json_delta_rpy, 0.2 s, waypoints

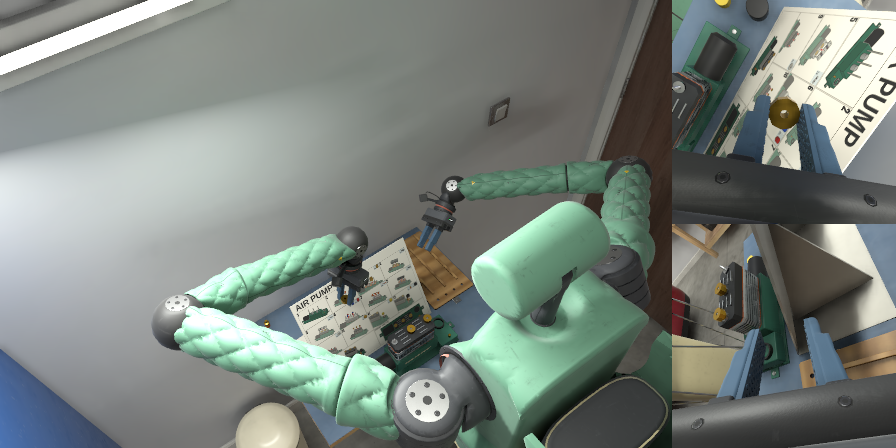R 635 -208 202, -30 81 -50, 87 2 -50, 35. L 575 132 284, -9 26 -96, 94 34 0, 25. Base. Camera -205 496 1636, 58 -28 -76, -53 -84 -10

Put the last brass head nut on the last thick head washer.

{"right": {"position": {"x": -0.3, "y": 0.0, "z": 0.3}}, "left": {"position": {"x": -32.2, "y": -18.7, "z": -20.2}, "rotation": {"roll": 0.1, "pitch": 0.0, "yaw": 17.5}, "grip": 0.18}}
